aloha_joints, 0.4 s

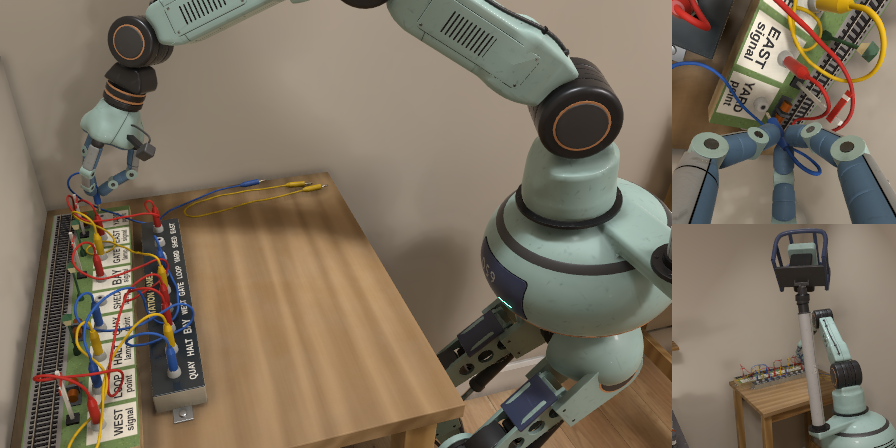R joints 21 41 65 20 41 -32, 675 -216 98, 44 2 -90, 90 -1 44, 6, tips 0 -12 146, 8 5 146, -9 5 146. Torso joints 193. Base. Camera 557 744 612, -24 -80 -55, -96 29 0
[0.364, 0.721, 1.135, 0.351, 0.718, -0.559, 0.04, 0.000, -0.012, 0.146, 0.008, 0.005, 0.146, -0.009, 0.005, 0.146, 0.193, 0.000, 0.000, 0.000]

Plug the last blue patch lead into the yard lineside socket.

[0.367, 0.727, 1.130, 0.362, 0.727, -0.565, 0.00, 0.000, -0.002, 0.141, -0.008, -0.003, 0.137, 0.006, -0.003, 0.136, 0.193, 0.000, 0.000, 0.000]
